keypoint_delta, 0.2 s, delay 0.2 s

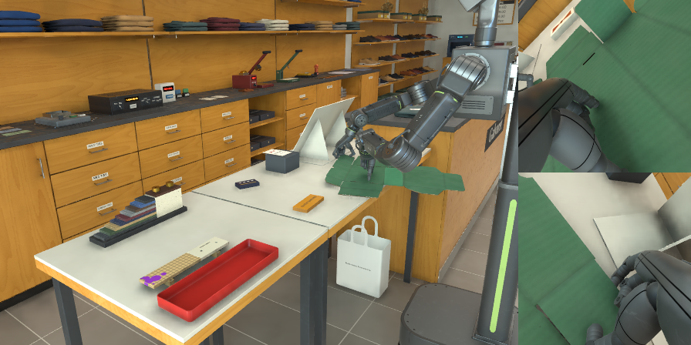R 392 556 1910, 20 98 -2, -97 20 15, 26, tips 13 11 91, 15 64 90, 5 36 62, -8 34 56, -18 33 50. L 453 562 1670, -2 100 -2, -37 -3 -93, 59, tips 14 7 103, 11 -92 102, 5 -37 62, -8 -34 56, -18 -33 50. Base. Camera 1372, -1 31 95, 100 3 0

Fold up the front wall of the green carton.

R537500525501499482497501501t500500500i499501500m500501501r500500501l500500501 L499506498502499504498499496t502500500i501502500m500501500r500500500l500500500 B500500500
